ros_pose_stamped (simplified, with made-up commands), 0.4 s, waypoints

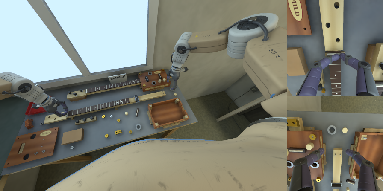R 461 -311 103, 0 0 -100, -100 1 0, 58, tips 0 -37 146, 0 37 146. L 445 415 54, 0 0 -100, 100 0 0, 0, tips 0 20 144, 0 4 141. Base. Head -14 57. Camera 85 -17 645, 52 -13 -84, -25 -97 0
right_pose: {position: {x: 0.4607, y: -0.3107, z: 0.1030}, orientation: {x: 0.704, y: -0.710, z: 0.000, w: 0.001}}
right_gripper: {position: 0.0577}
right_thumb: {thumb_x: 0.0000, thumb_y: -0.0374, thumb_z: 0.1456}
right_index: {index_x: 0.0000, index_y: 0.0370, index_z: 0.1464}
left_pose: {position: {x: 0.4449, y: 0.4152, z: 0.0540}, orientation: {x: 0.707, y: 0.707, z: -0.001, w: 0.002}}
left_gripper: {position: 0.0000}
left_thumb: {thumb_x: 0.0000, thumb_y: 0.0198, thumb_z: 0.1439}
left_index: {index_x: 0.0000, index_y: 0.0042, index_z: 0.1406}
base: {forward: 0.0000, left: 0.0000, turn_left: 0.000}
head: {pan: -0.250, tilt: 1.000}

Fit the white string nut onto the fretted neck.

right_pose: {position: {x: 0.4603, y: -0.3043, z: 0.1029}, orientation: {x: 0.704, y: -0.711, z: 0.000, w: 0.000}}
right_thumb: {thumb_x: 0.0000, thumb_y: -0.0375, thumb_z: 0.1456}
right_index: {index_x: 0.0000, index_y: 0.0373, index_z: 0.1465}
left_pose: {position: {x: 0.4441, y: 0.4147, z: 0.0588}, orientation: {x: 0.707, y: 0.707, z: -0.001, w: 0.002}}
left_gripper: {position: 0.0016}
left_thumb: {thumb_x: 0.0000, thumb_y: 0.0200, thumb_z: 0.1442}
left_index: {index_x: 0.0000, index_y: 0.0013, index_z: 0.1431}
base: {forward: -0.0001, left: -0.0001, turn_left: 0.000}
head: {pan: -0.249, tilt: 1.000}
